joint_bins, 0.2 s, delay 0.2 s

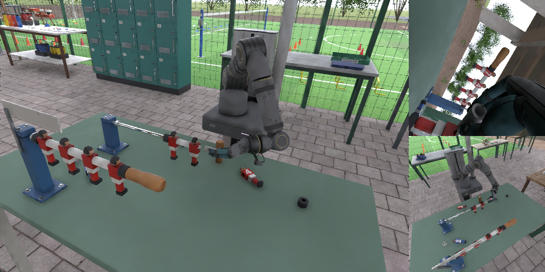R joints -29 48 17 106 85 -99 -96, 459 98 124, 10 -96 -25, 97 4 26, 13, tips 13 25 105, 17 50 106, 3 51 105. Torso joints 540. Base. Camera 1080 378 560, -78 -40 -48, -47 88 3

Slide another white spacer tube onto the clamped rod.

129 126 128 132 127 130 130 0 128 128 128 128 128 128 128 128 128 128 128 128 128
